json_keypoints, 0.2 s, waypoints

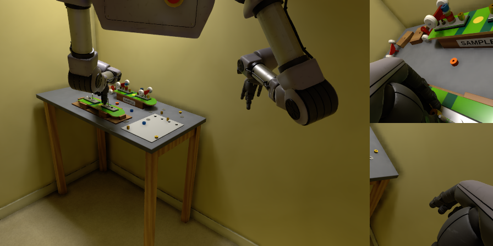R 307 -330 1006, 0 0 -100, 100 0 0, 96, tips 15 -12 123, 26 105 124, 5 106 125, -16 106 122, -40 102 103. L 526 363 849, 0 0 -100, -92 -39 0, 7, tips 15 -35 125, 21 -57 126, 5 -57 126, -11 -40 66, -27 -38 59. Base. Camera -693 -130 1348, 90 4 -43, 9 -99 8
{"right": {"points": [306.8, -329.5, 1126.1, 248.9, -329.5, 1006.1, 364.9, -329.5, 1006.1], "thumb": [15.0, -12.0, 123.1], "index": [25.9, 105.4, 124.4], "middle": [5.0, 106.3, 125.3], "ring": [-16.1, 106.2, 121.7], "little": [-39.7, 102.0, 103.2]}, "left": {"points": [526.1, 362.9, 969.0, 513.2, 357.6, 849.0, 538.1, 368.2, 848.9], "thumb": [14.9, -35.0, 124.9], "index": [21.3, -57.1, 126.1], "middle": [5.0, -57.0, 125.9], "ring": [-11.3, -40.0, 65.9], "little": [-27.1, -37.8, 59.0]}, "base": [0.0, 0.0, 0.000]}

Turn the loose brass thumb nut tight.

{"right": {"points": [306.4, -329.3, 1125.9, 248.4, -329.3, 1005.9, 364.4, -329.3, 1005.9]}, "left": {"points": [524.6, 363.3, 968.4, 514.4, 364.2, 848.5, 534.3, 362.8, 848.4], "thumb": [16.4, -52.0, 118.9], "index": [20.8, -50.1, 123.0], "middle": [5.0, -50.3, 122.4], "ring": [-11.3, -40.0, 63.4], "little": [-27.1, -37.8, 56.0]}, "base": [0.0, -0.2, 0.000]}
